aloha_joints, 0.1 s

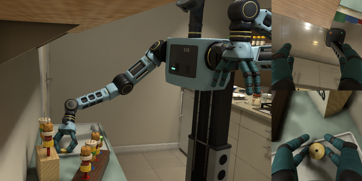R joints 38 20 -24 40 72 -59 12, 609 -218 35, 32 55 -77, 86 -50 0, 32, tips 19 -24 131, 19 25 131, -19 26 131, -19 -25 131. L joints 86 110 -57 125 -71 113 -70, 272 434 427, 0 0 -100, 0 -100 0, 112, tips 19 66 131, 19 -66 131, -19 -66 131, -19 66 131. Torso joints 873. Base. Camera 937 972 548, -50 -85 -18, -86 50 4
[1.500, 1.921, -0.990, 2.188, -1.232, 1.966, -1.228, 1.00, 0.019, 0.066, 0.131, 0.019, -0.066, 0.131, -0.019, -0.066, 0.131, -0.019, 0.066, 0.131, 0.668, 0.354, -0.426, 0.691, 1.265, -1.031, 0.209, 0.29, 0.019, -0.024, 0.131, 0.019, 0.025, 0.131, -0.019, 0.026, 0.131, -0.019, -0.025, 0.131, 0.873, 0.000, 0.000, 0.000]

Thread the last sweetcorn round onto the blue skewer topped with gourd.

[1.500, 1.921, -0.989, 2.188, -1.232, 1.966, -1.228, 1.00, 0.019, 0.066, 0.131, 0.019, -0.066, 0.131, -0.019, -0.066, 0.131, -0.019, 0.066, 0.131, 0.667, 0.354, -0.426, 0.692, 1.265, -1.031, 0.210, 0.13, 0.019, -0.014, 0.128, 0.019, 0.009, 0.126, -0.019, 0.010, 0.126, -0.019, -0.008, 0.126, 0.873, 0.000, 0.000, 0.000]
